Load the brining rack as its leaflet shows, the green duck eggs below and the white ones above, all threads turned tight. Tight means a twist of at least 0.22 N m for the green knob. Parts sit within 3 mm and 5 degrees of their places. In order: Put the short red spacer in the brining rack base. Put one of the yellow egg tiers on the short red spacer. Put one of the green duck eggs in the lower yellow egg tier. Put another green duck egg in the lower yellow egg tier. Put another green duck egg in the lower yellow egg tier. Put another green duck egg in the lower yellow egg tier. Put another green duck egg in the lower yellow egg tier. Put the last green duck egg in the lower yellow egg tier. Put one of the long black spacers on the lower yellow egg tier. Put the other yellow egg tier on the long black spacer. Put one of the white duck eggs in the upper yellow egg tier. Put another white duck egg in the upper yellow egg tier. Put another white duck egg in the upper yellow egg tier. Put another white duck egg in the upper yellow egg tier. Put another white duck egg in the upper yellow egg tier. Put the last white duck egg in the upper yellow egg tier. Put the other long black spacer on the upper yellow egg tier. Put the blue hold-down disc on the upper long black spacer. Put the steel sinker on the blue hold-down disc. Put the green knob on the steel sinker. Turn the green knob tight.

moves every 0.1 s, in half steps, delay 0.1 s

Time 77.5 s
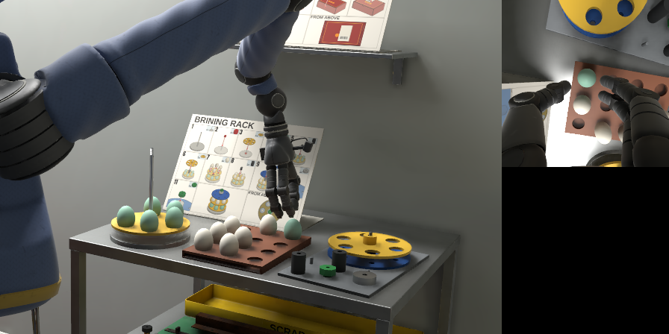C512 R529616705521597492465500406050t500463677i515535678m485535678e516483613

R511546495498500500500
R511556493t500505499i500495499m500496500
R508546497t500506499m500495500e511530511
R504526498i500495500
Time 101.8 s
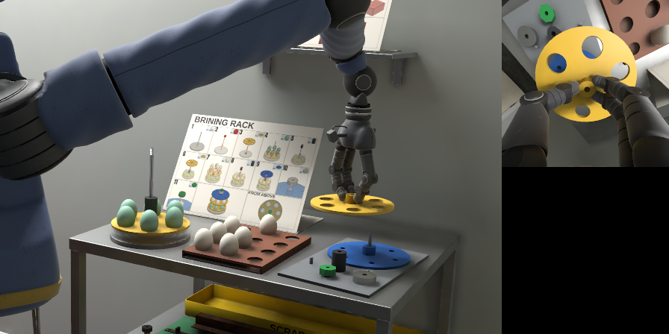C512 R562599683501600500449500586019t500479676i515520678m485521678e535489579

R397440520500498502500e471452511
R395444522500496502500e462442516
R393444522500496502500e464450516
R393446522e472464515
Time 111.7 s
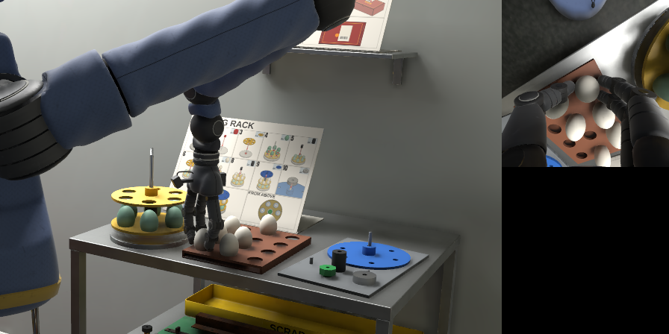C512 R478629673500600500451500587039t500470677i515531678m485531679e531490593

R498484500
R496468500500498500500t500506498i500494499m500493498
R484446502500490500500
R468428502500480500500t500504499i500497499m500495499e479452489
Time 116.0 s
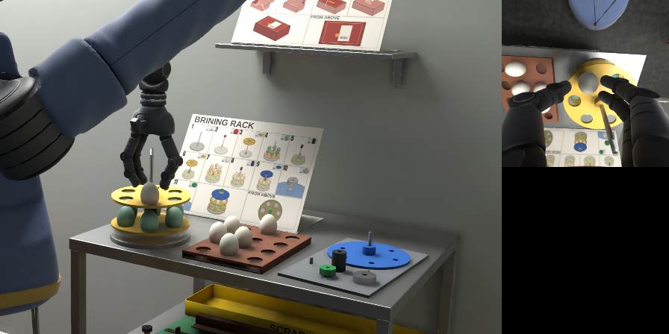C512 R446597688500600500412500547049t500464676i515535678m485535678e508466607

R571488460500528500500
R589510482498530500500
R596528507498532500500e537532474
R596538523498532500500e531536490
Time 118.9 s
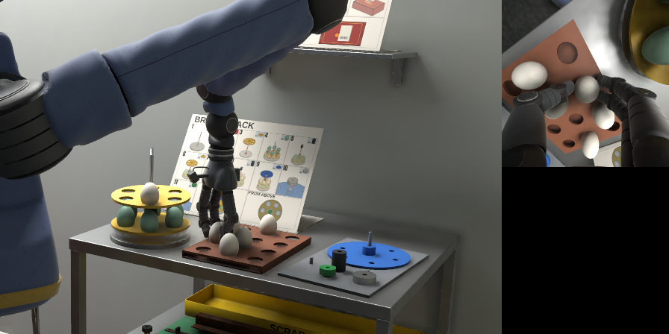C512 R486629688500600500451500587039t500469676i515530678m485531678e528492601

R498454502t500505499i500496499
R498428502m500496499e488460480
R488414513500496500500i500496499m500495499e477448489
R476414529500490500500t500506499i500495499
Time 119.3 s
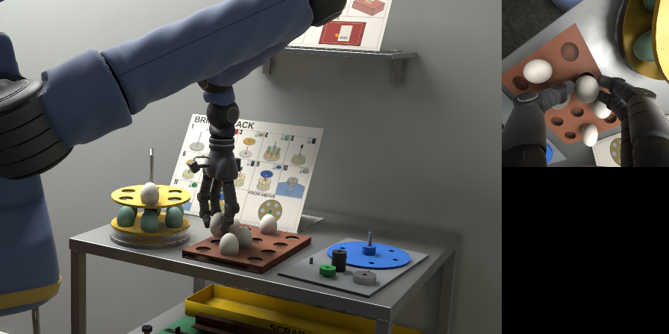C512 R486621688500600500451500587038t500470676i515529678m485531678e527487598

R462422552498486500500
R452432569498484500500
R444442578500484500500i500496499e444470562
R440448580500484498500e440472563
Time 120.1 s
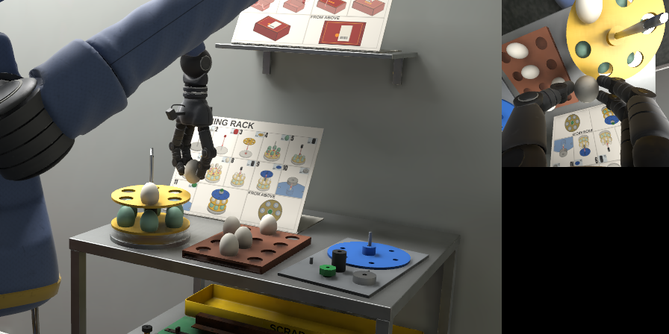C512 R467595714500600499433501574037t500470677i515529678m485530678e505472617

R407496539500484500500e451502557
R415508522500486500500e462508546
R432512510502492500500e476510531
R455510503502496500500
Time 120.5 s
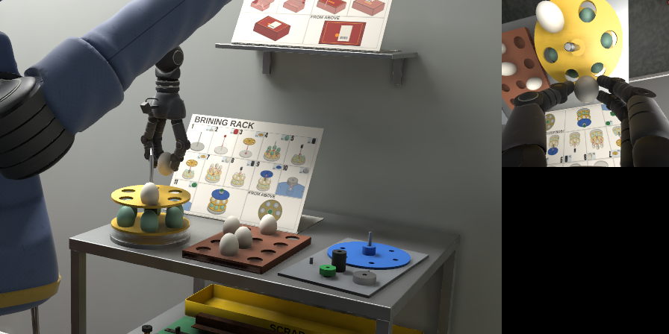C512 R448594723501600499425501566037t500470677i515529678m485530678e494471629

R476504499
hold
hold
hold
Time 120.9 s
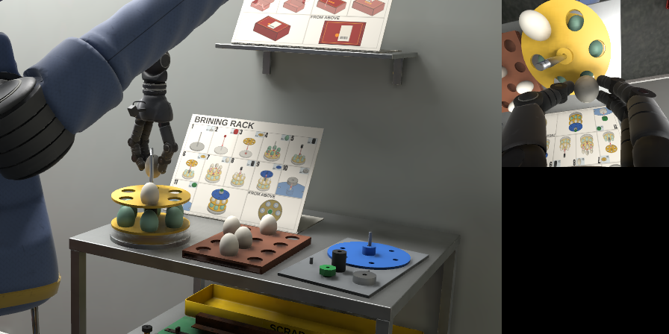C512 R442596723501600500424500565037t500470677i515529678m485530678e492472632

hold
hold
hold
R498498498
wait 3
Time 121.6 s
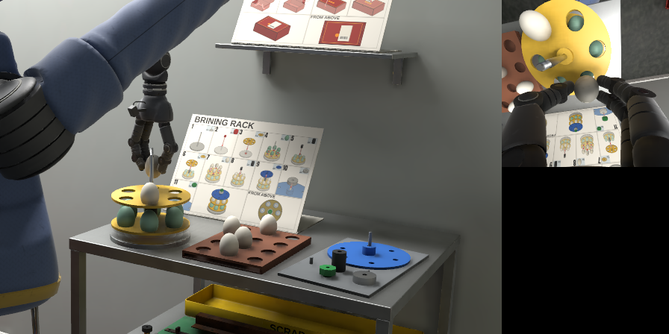C512 R442596723500600500424500565037t500470677i515529678m485530678e492472632

R496518500
R494538499
R496546500
R498536502
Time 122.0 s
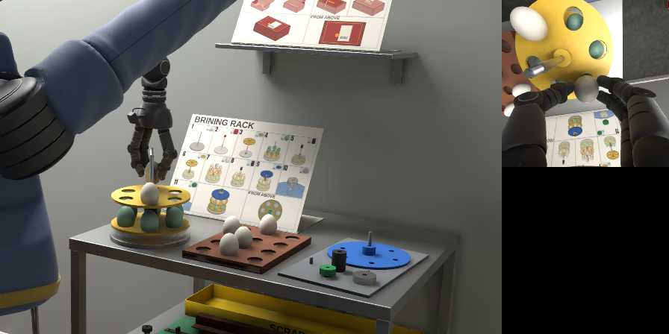C512 R442600723500600500424500565037t500470677i515529678m485530678e493475633

R496524500
R496514498500500500500t500504499i500497500m500496499
Rt500501500i500499500m500499500
Rt500499500i500501500m500501500
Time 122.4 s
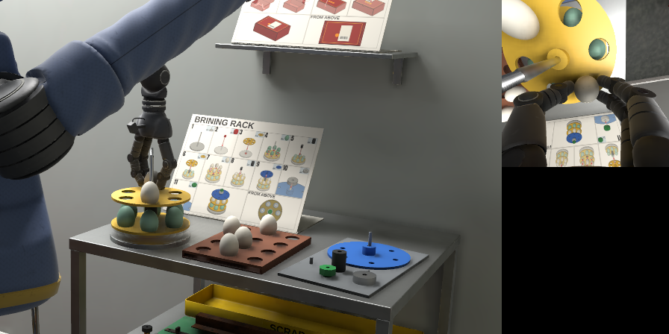C512 R442607723500600500424500565037t500470677i515529678m485530678e494479635

Rt500498500i500502500m500502500
Rt500496500i500503500m500503500
Rt500495500i500504500m500504500
hold
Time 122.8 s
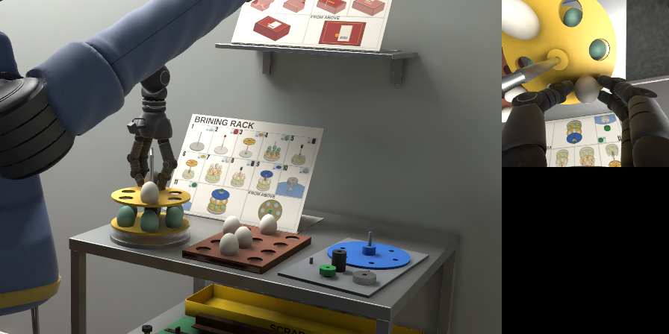C512 R442607723500600500424500565043t500467677i515532678m485533679e495479635

hold
hold
Ri500501500
hold
Rm500499500
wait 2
R498484500e496492496
R500468500e495482491
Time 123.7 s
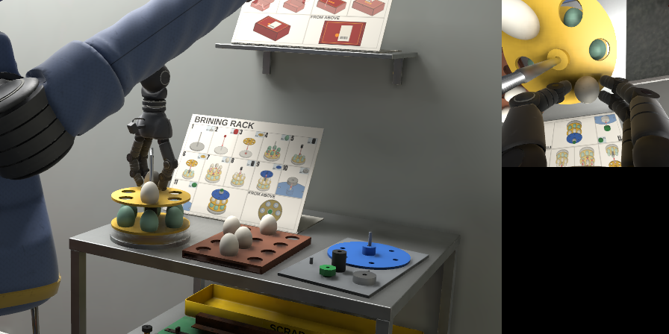C512 R442607723500600500424500565049t500464677i515535678m485535679e495479635

R506450503500504500500e496476485
R515440506500510500500e498474482
R539444515500518500500e502482480
R562458519500522500500e510492483
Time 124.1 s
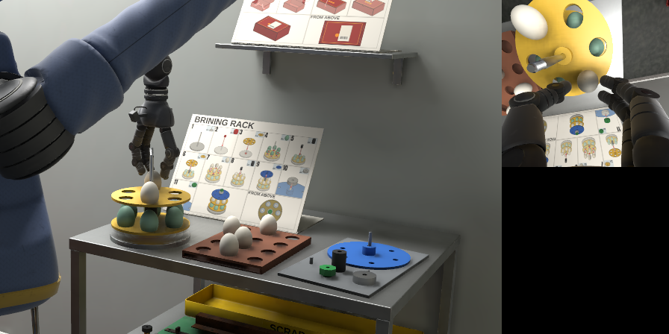C512 R444598724500600500426500568049t500464677i515535678m485535679e493474632

R578488507500524500500e529508479
R584512488500524500500e543518473
R586530470500526500500e557528464
R586538458500528500500e561532459
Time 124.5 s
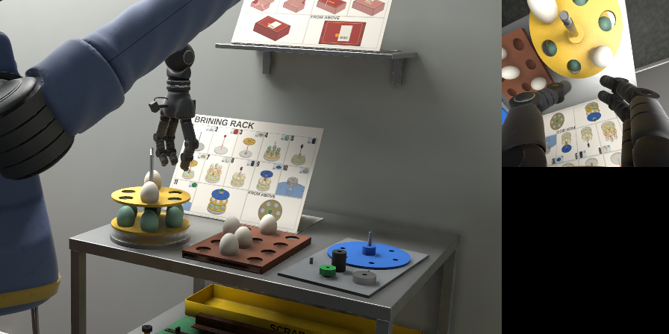C512 R459594725500600500439500579049t500464677i515535678m485535679e499474627

R581544449500528500500e564536455
R579548447500528500500e562536453
R577548447500528498500
R571550446500528498500
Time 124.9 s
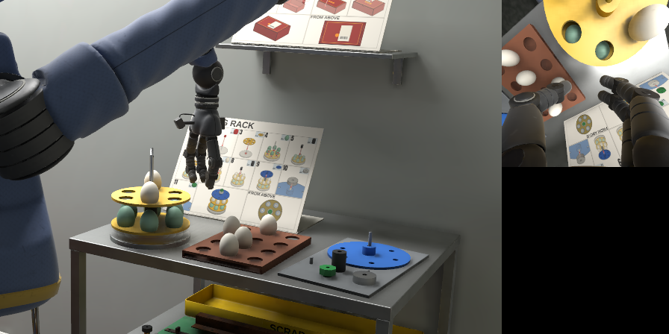C512 R477604715499600500456499590049t500464677i515535678m485535679e512480617

R562544453500524500500
R551536460498520500500
R536524472498512498500e521516478
R520514482e512508487
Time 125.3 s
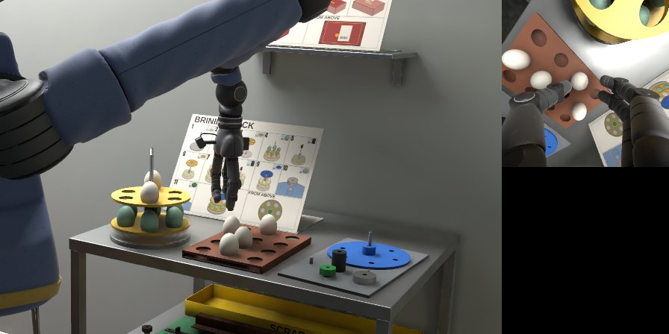C512 R491613705499600500473499596049t500464677i515535678m485535679e523488607

R507504493e507506495
R498500498500500500500e502504500
hold
hold
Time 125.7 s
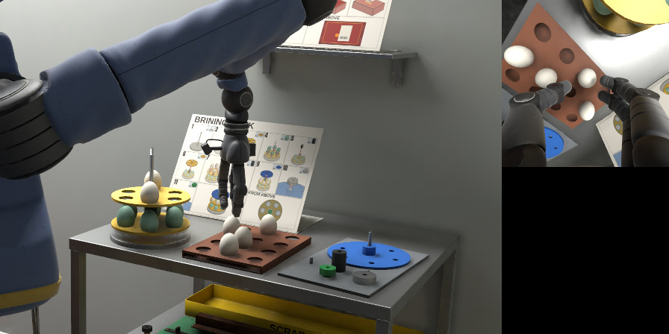C512 R494616703500600500475500597049t500464677i515535678m485535679e524488605

hold
hold
R498512502
R496530504
R496550502
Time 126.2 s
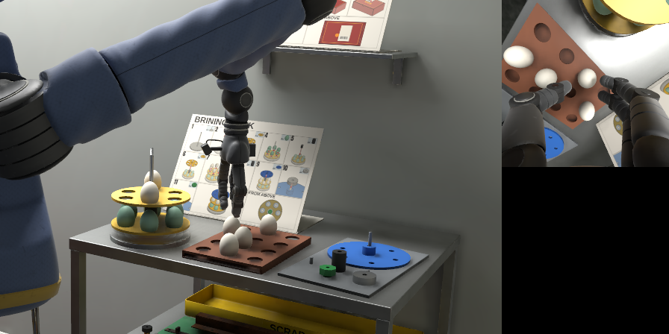C512 R494616703500600500475500597049t500464677i515535678m485535679e524489605

R498556502t500505500i500496500m500495500
R498548500t500506500i500495500m500494500e506532515
R498528500i500495500m500494500
R496510500t500506500i500495500m500494500
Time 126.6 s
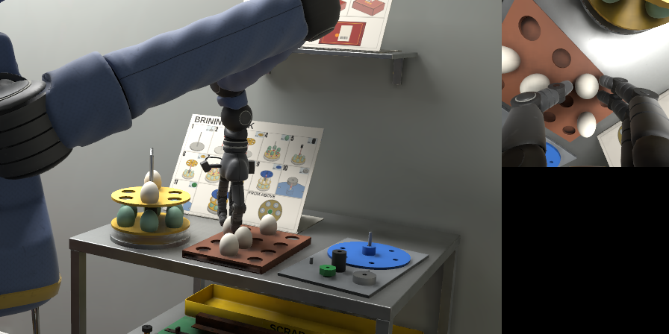C512 R494628703500600500475500597042t500467677i515532678m485532679e526496608

R496502500t500502500i500500499m500499500
Rt500503499i500498499m500496499
Rt500506498i500496499m500494498
R496496500i500495499
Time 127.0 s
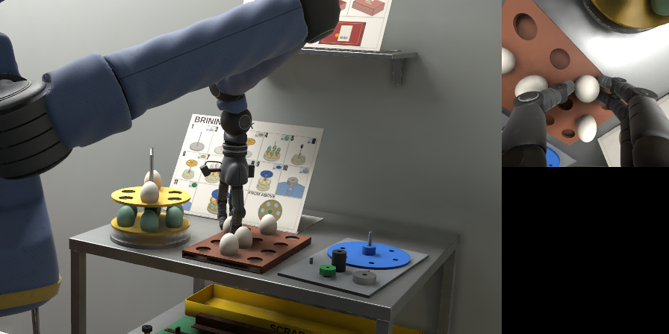C512 R494629703500600500475500597038t500470677i515531678m485530679e526496609

R496486500t500506498i500495499m500493498
R494472499
R488450501
R478432499500498500500e485460492
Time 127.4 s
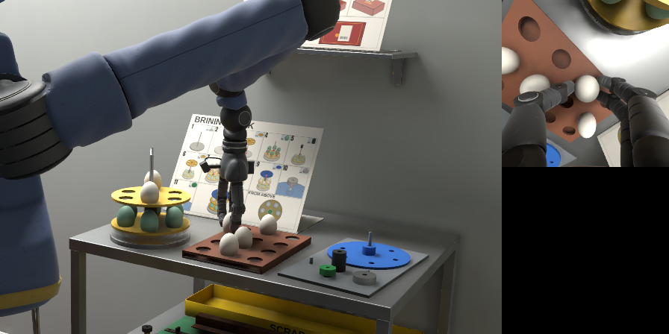C512 R493626703500600500475500597037t500470677i515530678m485530678e526495608

R460420497498496500500
R440418493498494500500
R428420494500494500500
R424424493500494500500e472454501
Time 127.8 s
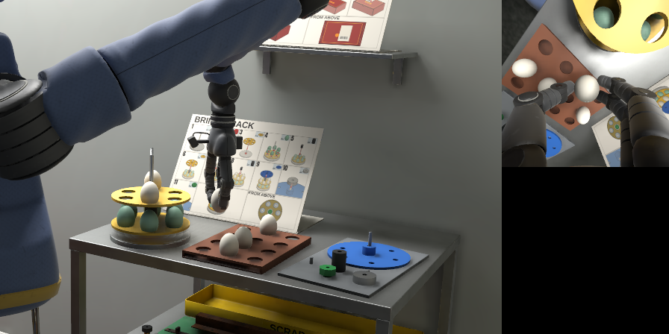C512 R484610702500600500472500596037t500470676i515530678m485529678e522485606

R420432493e469456506
R416442492498496500500e471464511
R420464493498494500500e478480516
R430482494e484490516
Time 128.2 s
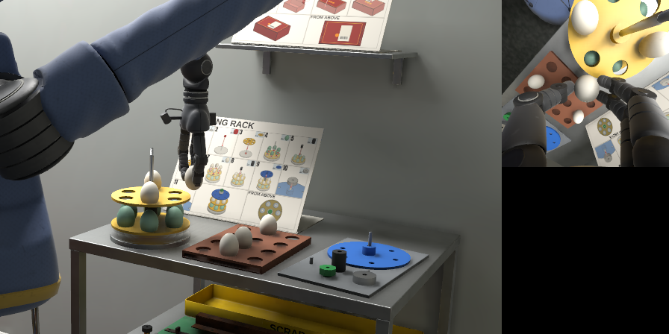C512 R468596700501600500469500595037t500470676i515530678m485529678e515476607

R450498494500498502500e492500513
R468502496
R484502498
hold
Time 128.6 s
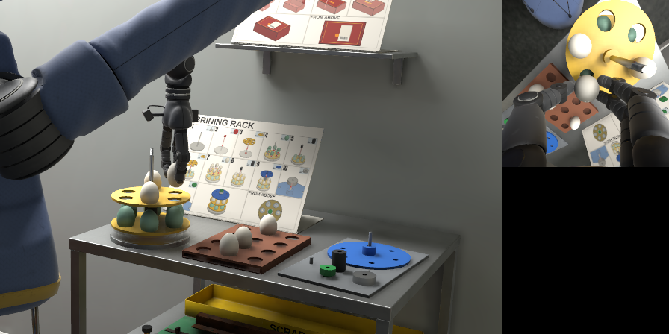C512 R459596699500600500467500594037t500470676i515530678m485530678e513474610

hold
hold
R496518502
R496538502
R496544502
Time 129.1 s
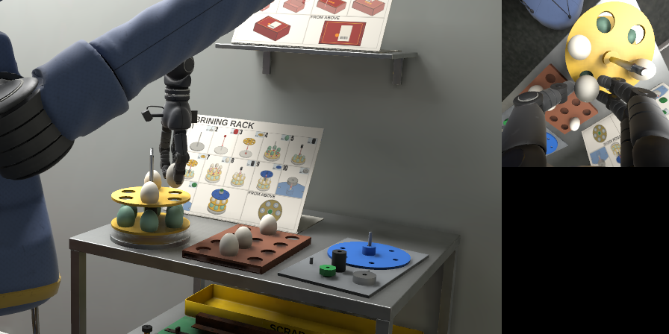C512 R458597699500600500467500594037t500470676i515530678m485530678e513475611

R498534502
R498524500
R498514500t500505499i500497500m500495499
Rt500502500i500499500m500498500
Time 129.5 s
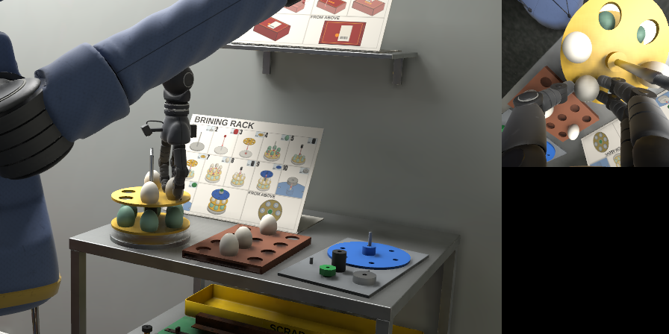C512 R458606699500600500467500594037t500470676i515530678m485529678e515480614

Rt500499500i500501500m500501500
Rt500498500i500502500m500502500
Rt500497500i500504500m500504500
Rt500496500i500505500m500505500
Ri500503500
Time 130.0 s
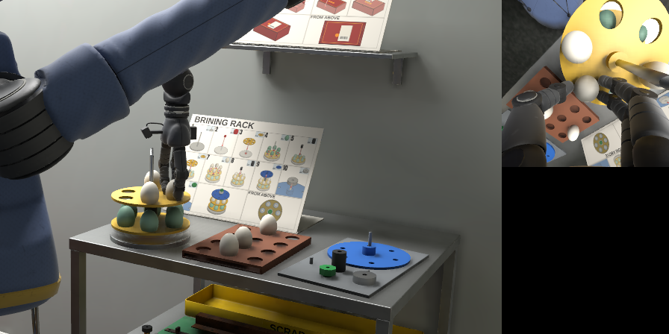C512 R458606699500600500467500594043t500467677i515532678m485532679e515481614

Rt500497500
hold
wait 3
R498484500e495490495
R498468500e493480489
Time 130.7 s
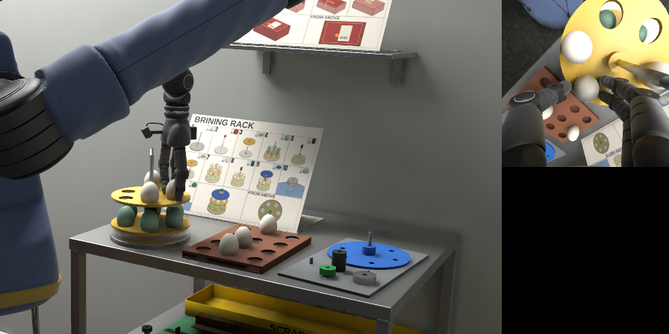C512 R458606699500600500467500594049t500464677i515535678m485536679e515481614

R505448493500498500500e495470475
R514438484500496500500
R537440462500494500500
R555452444500492500500m500499500
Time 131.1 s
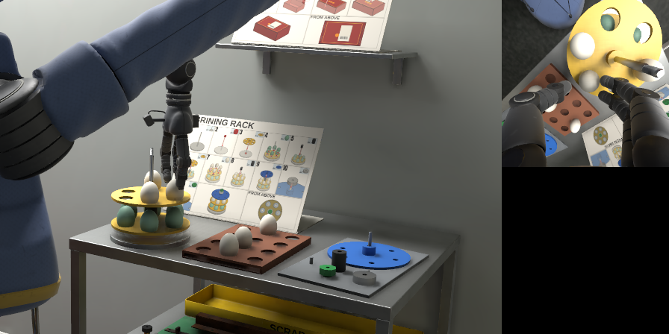C512 R460599698500600500466500594049t500464677i515535678m485536679e514475608

R568480434498490500500e534488417
R568506432498490500500e537500424
R566534435498492500500e542520432
R564554437498492500500e545534441
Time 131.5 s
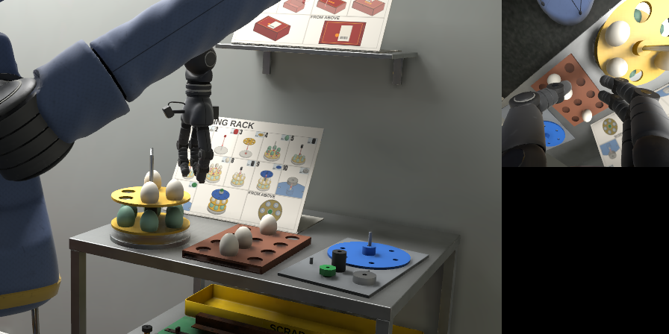C512 R474592684500600500460500591049t500464677i515535678m485535679e521472591

R560568439498490498500e544542449
R555570444500490498500e542542453
R546566451500492498500e535542462
R537556460500494498500e530538469
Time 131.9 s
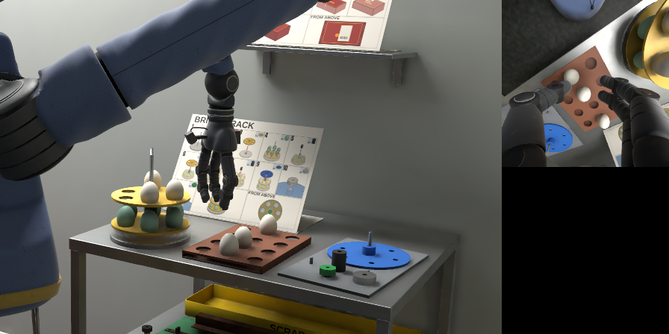C512 R486604673500600500454500589049t500464677i515535678m485535679e530479579

R523538475e520528480
R514524486e511518489
R505510495
R500500498
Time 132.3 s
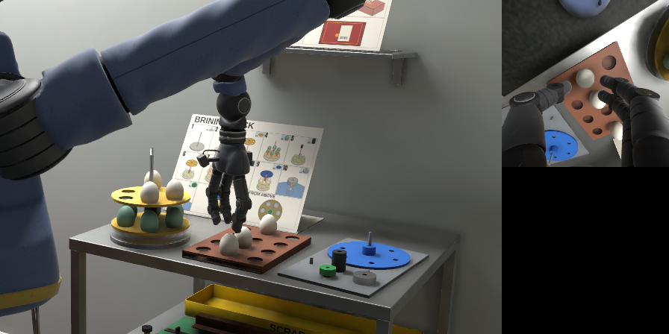C512 R493615665500600500451500587049t500464677i515535678m485535679e534485574

hold
hold
R498514502
R496530502
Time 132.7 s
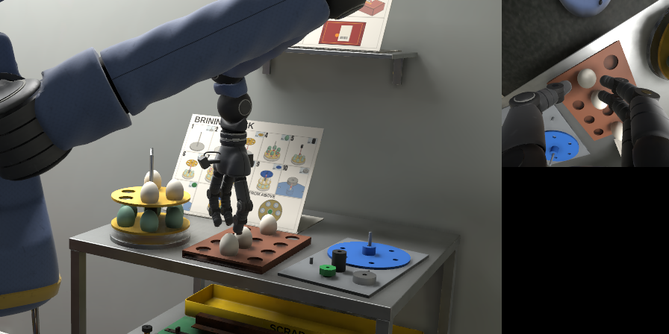C512 R494616665500600500451500587049t500464677i515535678m485535679e534485574

R496548500
R498556500t500505500i500496500m500495500
R498546500t500506500i500495500m500494500e510532515
R496528502500498500500i500495500m500494500
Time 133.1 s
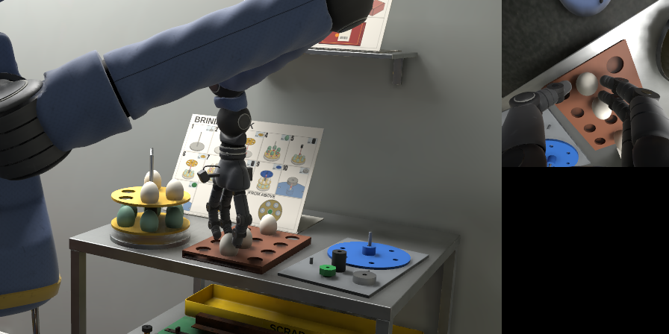C512 R494625665500600500451500587047t500464677i515534678m485534679e537491577

R496510502t500506500i500495500m500499500
R496502500500500500500t500506500i500501500m500500499
Rt500503499i500499500m500496499
Rt500504498i500497499m500493498
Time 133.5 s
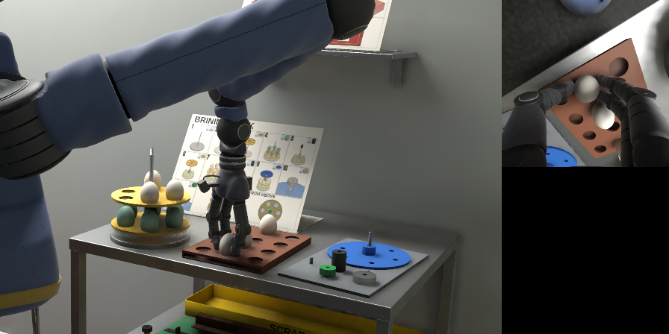C512 R494629665500600500451500587038t500470677i515530678m485531679e537493579

R498496502t500503498
R498484502i500496499m500494499
R496468502
R483448504
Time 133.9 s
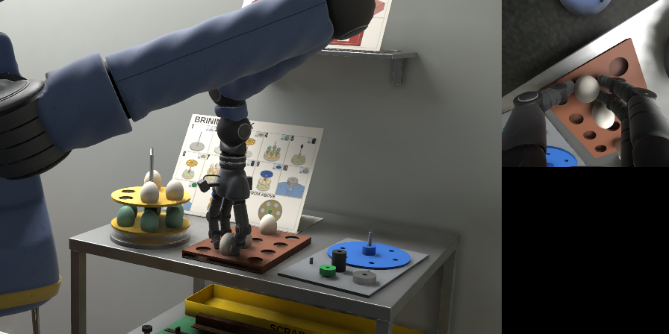C512 R494628665500600500451500587038t500470677i515530678m485530678e537493578

R467434506e482460498
R444428514t500505499e472452513
R425426517t500506499e467452524
R413428520i500497499e466456530
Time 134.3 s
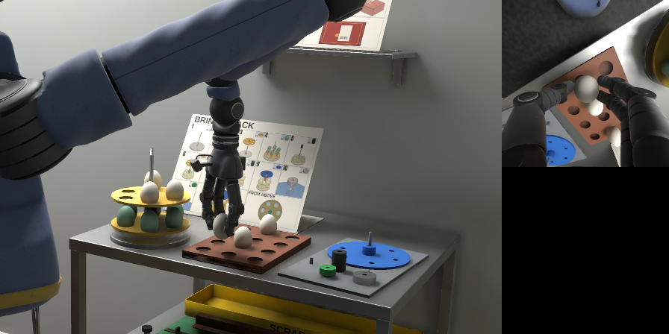C512 R487616666500600500451500587038t500470677i515530678m485530678e533484579

R411428522t500506498m500494498e464458534
R411432522e464460534
R409434521e462460536
R408438525e459462539
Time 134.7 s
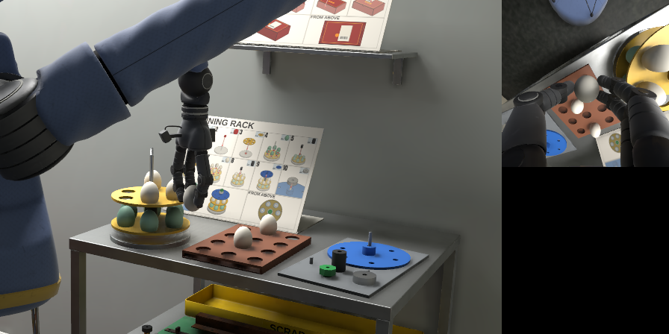C512 R469601671501600500451500587037t500470676i515530678m485530678e525474586

R405444533e456468547
R404458543e455478559
R403472551e451486571
R408492562e452498583
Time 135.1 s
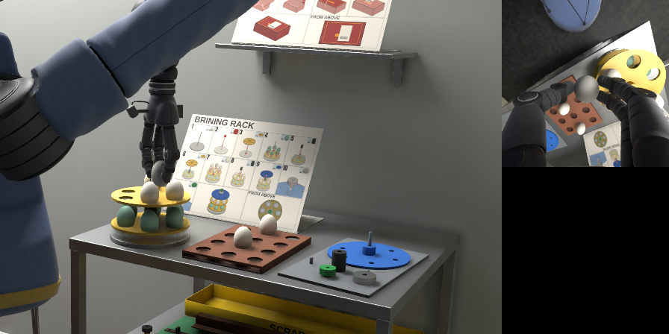C512 R450590677501600500451500587037t500470676i515529678m485530678e514466597

R418510567e453510587
R432526564e460522582
R449532556e470526567
R469526539e483522544
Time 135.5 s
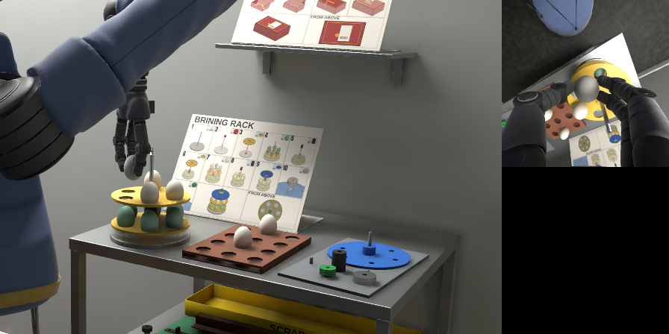C512 R433592691501600499451501587037t500470676i515530678m485530678e503467615

R483516524
R493506509
hold
R498498500
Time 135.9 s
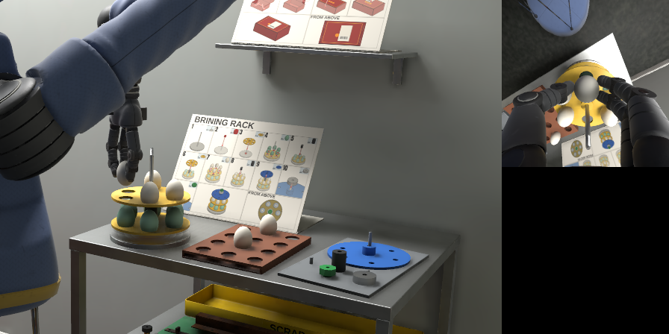C512 R429596697500600499451501587037t500470676i515530678m485530678e499470623

hold
R498502500
R498520500
R500538502
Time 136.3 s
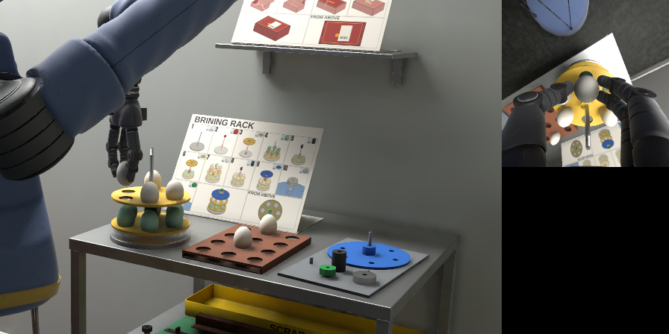C512 R429596697500600500451500587037t500470676i515530678m485530678e500470623

R500542502
R498536502
R496526498e507516509
R496514498t500504499m500496499e504508504
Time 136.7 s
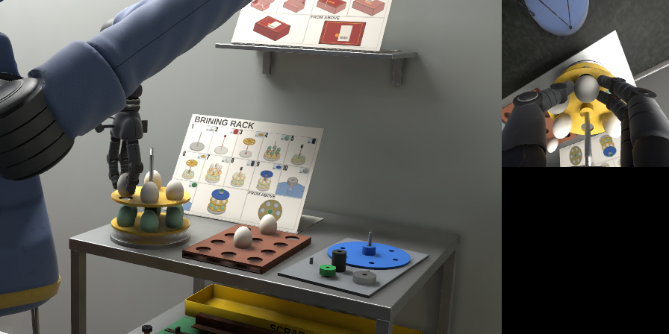C512 R429604697500600500451500587037t500470676i515530678m485530678e501476626

R498504500t500501500i500499500m500499500e504504500
Rt500499500i500501500m500501500e504504498
Rt500498500i500502500m500502500
Rt500497500i500504500m500504500
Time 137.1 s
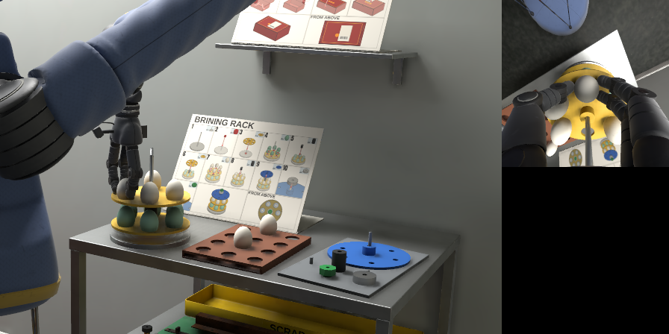C512 R429607697500600500451500587038t500469677i515530678m485530678e501477627

Rt500496500i500504500m500504500
hold
hold
Rt500499500
Rt500499500
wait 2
R498484500
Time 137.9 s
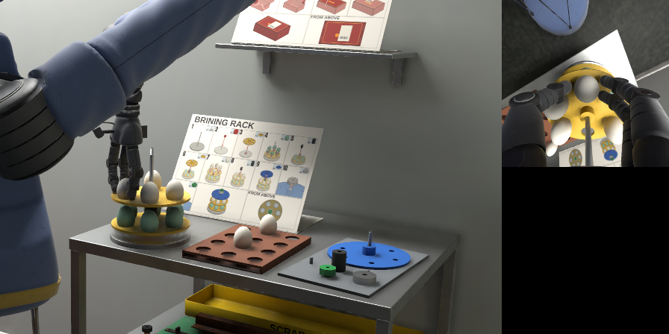C512 R429607697500600500451500587048t500464677i515534678m485535678e501477627

R498468500
R503446494500494500500
R510430485500484500500e503456454
R528422467500476500500e512446433
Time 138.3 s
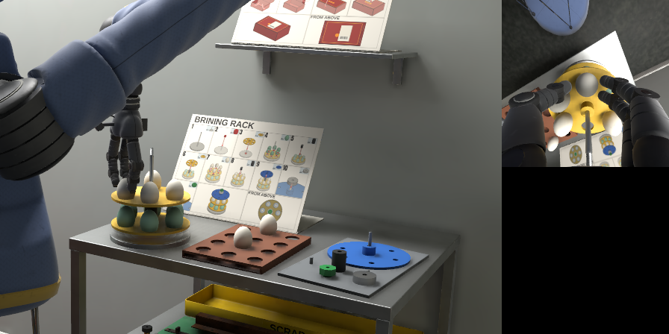C512 R430601696500600500449500586048t500464677i515534678m485535678e501473624

R542426455500472500500e522450418
R556446454500472500500e530466419
R565470459498472500500e533484427
R578498469498470500500e538498438
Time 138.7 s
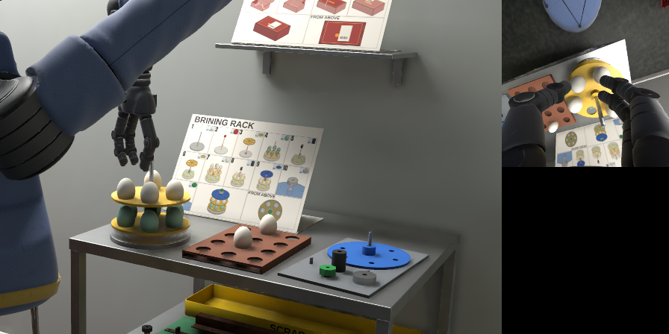C512 R438586688500600501434499575048t500464677i515534678m485535678e505463608

R589520476498468500500e541510446
R595534483498468498500e539520456
R594542487500468498500e539526462
R592546491500468498500e536526468
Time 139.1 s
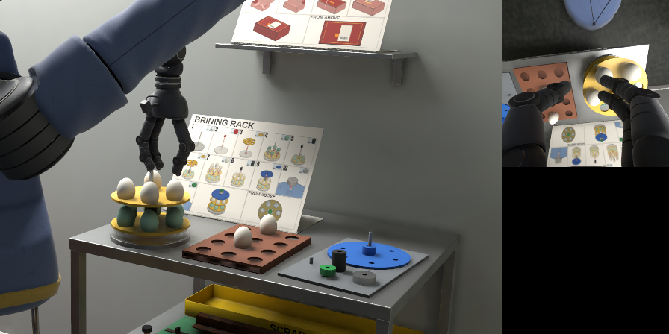C512 R457589683499600500419499558048t500464677i515534678m485535678e513464596

R591548495500468498500e533526474
R591550497500468498500e531530479
R589552496500468498500e530532481
R587554496500468498500e528532485
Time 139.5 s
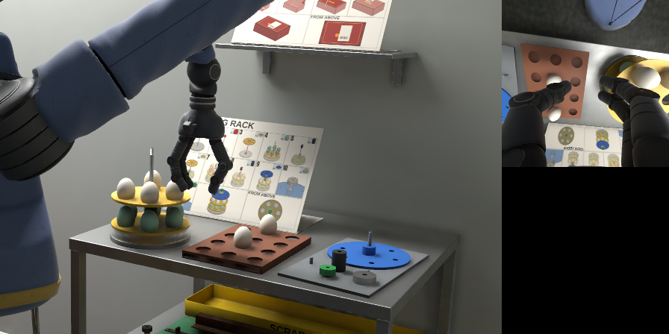C512 R477600681499600500407499537048t500464677i515534678m485535678e520470590

R585552498500468498500e525532489
R575546499500472498500e523528491
R561538499500478498500e519524494
R540526499e512518497
